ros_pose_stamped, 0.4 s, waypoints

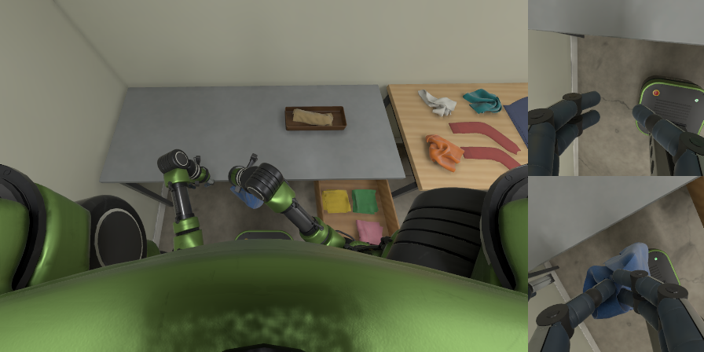R 319 63 1132, 21 1 -98, -36 -93 -8, 0, tips 0 -9 145, 12 5 146, -12 6 145. L 363 284 982, 0 24 -97, 2 -97 -24, 34, tips 0 26 146, 12 -25 146, -12 -25 147. Base. Head 0 69. Camera 86 -3 1802, 36 0 -93, 0 -100 0
right_pose: {position: {x: 0.3189, y: 0.0635, z: 1.1318}, orientation: {x: -0.977, y: 0.186, z: -0.102, w: 0.023}}
right_gripper: {position: 0.0000}
right_thumb: {thumb_x: 0.0000, thumb_y: -0.0094, thumb_z: 0.1447}
right_index: {index_x: 0.0115, index_y: 0.0052, index_z: 0.1455}
right_middle: {middle_x: -0.0115, middle_y: 0.0064, middle_z: 0.1452}
left_pose: {position: {x: 0.3634, y: 0.2845, z: 0.9822}, orientation: {x: -0.993, y: -0.011, z: 0.000, w: 0.120}}
left_gripper: {position: 0.0340}
left_thumb: {thumb_x: 0.0000, thumb_y: 0.0264, thumb_z: 0.1456}
left_index: {index_x: 0.0115, index_y: -0.0249, index_z: 0.1465}
left_middle: {middle_x: -0.0115, middle_y: -0.0246, middle_z: 0.1470}
base: {forward: 0.0000, left: 0.0000, turn_left: 0.000}
head: {pan: -0.001, tilt: 1.200}

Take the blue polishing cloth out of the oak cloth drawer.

right_pose: {position: {x: 0.3197, y: 0.0635, z: 1.1318}, orientation: {x: -0.977, y: 0.186, z: -0.101, w: 0.022}}
right_thumb: {thumb_x: 0.0000, thumb_y: -0.0032, thumb_z: 0.1420}
right_index: {index_x: 0.0115, index_y: 0.0014, index_z: 0.1440}
right_middle: {middle_x: -0.0115, middle_y: 0.0028, middle_z: 0.1438}
left_pose: {position: {x: 0.3641, y: 0.2845, z: 0.9819}, orientation: {x: -0.993, y: -0.011, z: 0.001, w: 0.119}}
left_gripper: {position: 0.0345}
left_thumb: {thumb_x: 0.0000, thumb_y: 0.0265, thumb_z: 0.1455}
left_index: {index_x: 0.0115, index_y: -0.0257, index_z: 0.1465}
left_middle: {middle_x: -0.0115, middle_y: -0.0246, middle_z: 0.1471}
base: {forward: 0.0302, left: 0.1022, turn_left: -0.001}
head: {pan: 0.002, tilt: 1.200}
